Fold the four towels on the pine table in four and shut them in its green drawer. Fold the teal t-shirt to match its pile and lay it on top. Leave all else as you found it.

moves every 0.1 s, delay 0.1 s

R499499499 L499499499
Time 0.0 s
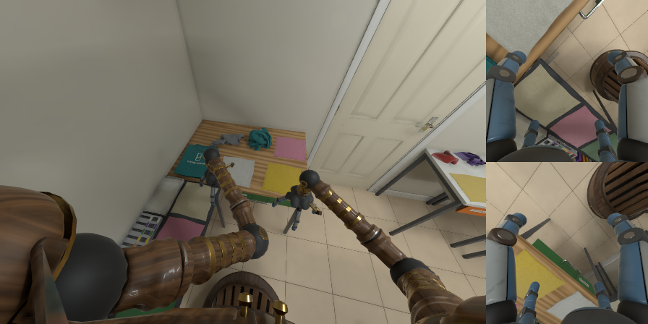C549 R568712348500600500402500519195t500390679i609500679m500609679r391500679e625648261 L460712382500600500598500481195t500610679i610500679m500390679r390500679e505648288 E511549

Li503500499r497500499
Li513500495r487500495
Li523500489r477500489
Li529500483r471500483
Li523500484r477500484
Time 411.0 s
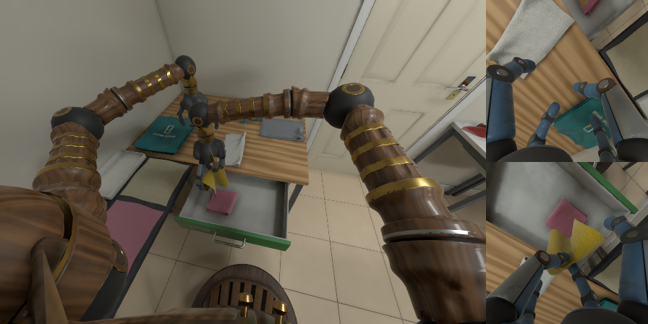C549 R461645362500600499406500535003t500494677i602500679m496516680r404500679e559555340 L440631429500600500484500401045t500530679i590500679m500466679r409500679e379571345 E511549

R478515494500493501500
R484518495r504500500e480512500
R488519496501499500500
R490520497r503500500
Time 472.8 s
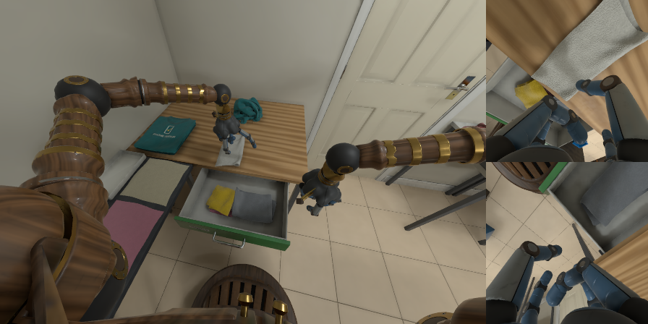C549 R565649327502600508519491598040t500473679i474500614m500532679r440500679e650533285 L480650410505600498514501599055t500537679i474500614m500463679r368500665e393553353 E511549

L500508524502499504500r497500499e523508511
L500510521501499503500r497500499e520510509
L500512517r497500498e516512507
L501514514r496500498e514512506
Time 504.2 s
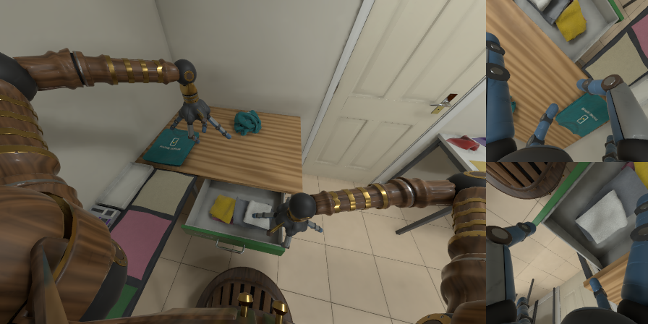C549 R542687316504598518522482596160t500410679i645500658m500590678r354500658e638593303 L447626403500600500477500403060t500540679i644500660m500460679r354500658e371533334 E511549

R473516492503499500500
R478517493503500500500
R485518495502500500500
R491520497502500500500
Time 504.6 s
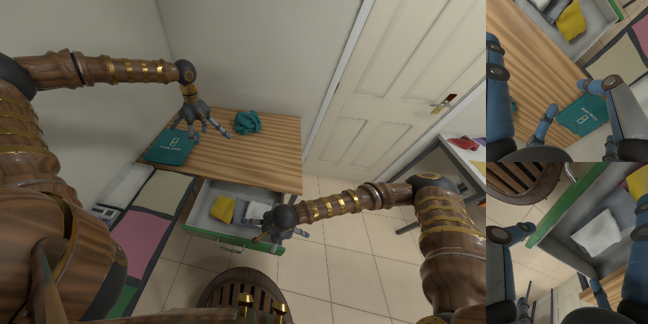C549 R531695313505598521521478595160t500410679i645500658m500590678r354500658e628604308 L447626403500600500477500403060t500540679i644500660m500460679r354500658e371533334 E511549

R495521498502500500500e491511502
R496521498503500500500
R498517500
R498513499501500500500
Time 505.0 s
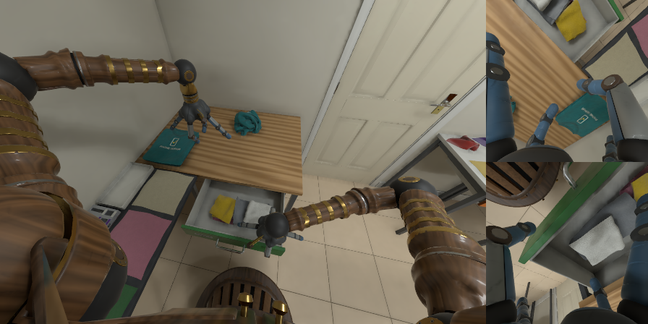C549 R529704313506597524521475594160t500410679i645500658m500590678r354500658e624610308 L447626403501600500477500403060t500540679i644500660m500460679r354500658e371533334 E511549

R500507499501499500500
R500502499
hold
hold
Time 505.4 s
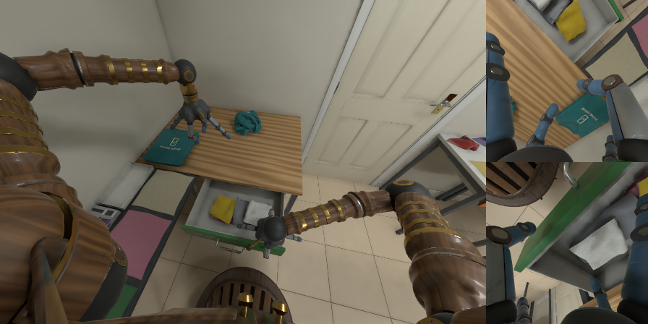C549 R528707313506597525521474594160t500410679i645500658m500590678r354500658e623611308 L447626403501600500477500403060t500540679i644500660m500460679r354500658e371533334 E511549

hold
hold
R501499499
R502500499
R502500499
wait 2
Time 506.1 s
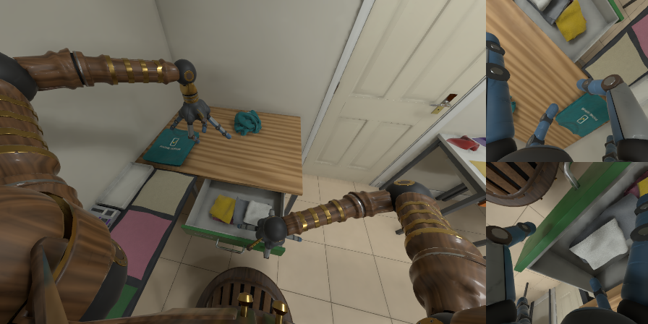C549 R529707313506597525521474594160t500410679i645500658m500590678r354500658e624611308 L447626403501600500477500403060t500540679i644500660m500460679r354500658e371533334 E511549

R502499503502500499500
R503497507503500499500
R503496512505500499500
R504495516507500499500e499494504
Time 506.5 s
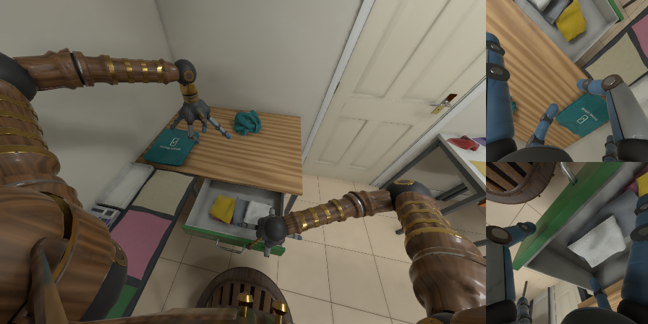C549 R529706317507595529520470593161t500409679i645500658m500590678r354500658e624610308 L447626403501600500477500403060t500540679i644500660m500460679r354500658e371533334 E511549

R505495518508500499500e498493505
R505496520508500498500t500505501e498495504
R505496519508500498500t500506501e498497503
R505495519509501498500t500506501e499496504
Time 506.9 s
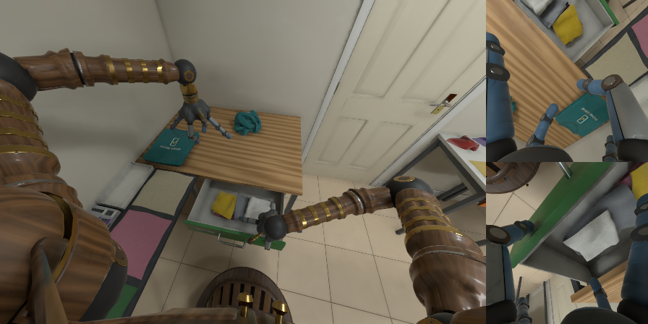C549 R531704325509592539519460590163t500407678i645500658m500590678r354500658e623608310 L447626403501600500477500403060t500540679i644500660m500460679r354500658e371533334 E511549

R505495519509501498500t500507501e499496504
R505496518509500498500t500507501e499497503
R505496518508500499500t500507501e499496503
R505496518508500499500t500507501
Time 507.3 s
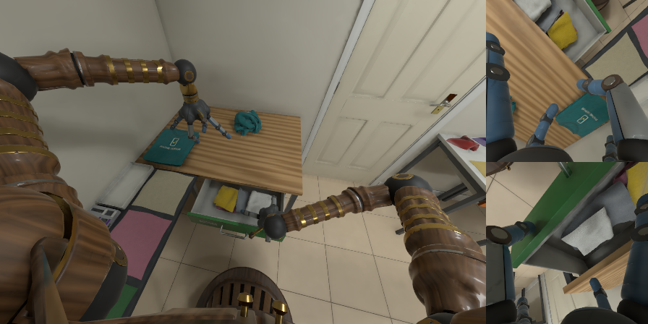C549 R533702334511586549519449584161t500409679i645500658m500590678r354500658e622606312 L447626403501600500477500403060t500540679i644500660m500460679r354500658e371533334 E511549

R505496518507500498500
R505496518507500498500
R505497519506500499500e499494503
R505497519505500499500
